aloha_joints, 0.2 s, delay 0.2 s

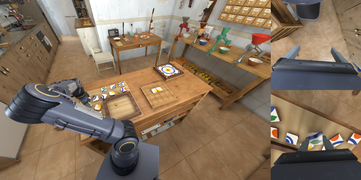R joints -26 49 -78 97 39 59 61, 437 -395 64, 0 0 -100, 88 -47 0, 48. L joints -22 10 -1 83 -19 94 21, 406 184 323, 0 0 -100, 0 100 0, 110. Torso joints 513. Base. Head -79 47. Camera -11 -78 667, 13 -67 -73, -98 -20 0
[-0.385, 0.169, -0.016, 1.454, -0.324, 1.645, 0.365, 1.00, -0.457, 0.859, -1.358, 1.697, 0.677, 1.025, 1.059, 0.44, 0.513, 0.000, 0.000, 0.000, -1.373, 0.820]

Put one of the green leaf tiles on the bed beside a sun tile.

[-0.385, 0.170, -0.016, 1.453, -0.324, 1.645, 0.365, 1.00, -0.469, 0.686, -1.542, 1.841, 0.587, 1.015, 0.918, 0.35, 0.513, 0.000, 0.000, 0.000, -1.373, 0.820]
